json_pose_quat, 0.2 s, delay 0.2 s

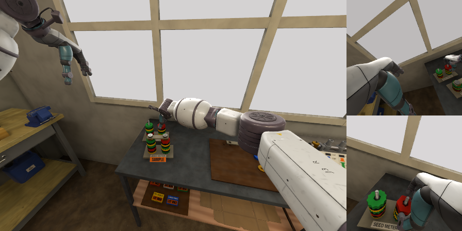R 914 174 123, 2 29 -96, 99 -13 -2, 38, tips 22 17 144, 22 99 145, 9 54 92. L 669 461 530, 0 0 -100, -99 -17 0, 119, tips 22 14 152, 30 -130 154, 6 -130 154. Base. Camera 172 9 661, 85 9 -52, 10 -99 0
{"right": {"position": [0.914, 0.174, 0.123], "rotation": [0.104, -0.743, -0.653, -0.102], "gripper": 0.038, "thumb": [0.022, 0.017, 0.144], "index": [0.022, 0.099, 0.145], "middle": [0.009, 0.054, 0.092]}, "left": {"position": [0.669, 0.461, 0.530], "rotation": [0.001, -0.765, 0.644, -0.001], "gripper": 0.119, "thumb": [0.022, 0.014, 0.152], "index": [0.030, -0.130, 0.154], "middle": [0.006, -0.130, 0.154]}, "base": [0.000, 0.000, 0.000]}

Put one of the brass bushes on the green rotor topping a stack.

{"right": {"position": [0.907, 0.156, 0.182], "rotation": [0.103, -0.745, -0.651, -0.103], "gripper": 0.035, "thumb": [0.024, 0.021, 0.138], "index": [0.024, 0.095, 0.140]}}
